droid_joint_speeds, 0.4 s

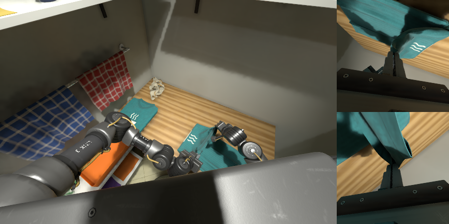R joints -19 27 1 124 -14 -67 90, 416 -395 159, 61 -19 -77, 71 57 42, 2. L joints 58 -10 -126 105 -3 -63 107, 262 -198 158, 32 -65 -69, 76 61 -21, 3. Torso joints 935. Base. Head -9 54. Camera 122 -11 821, 57 -9 -81, -15 -99 0

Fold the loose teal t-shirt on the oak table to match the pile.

[0.18, -0.04, -0.21, -0.07, 0.19, -0.04, -0.23, 1.00, 0.04, 0.06, -0.08, 0.07, 0.18, -0.11, -0.02, 0.95, 0.000, 0.000, 0.000, -0.167, 0.00, 0.00]
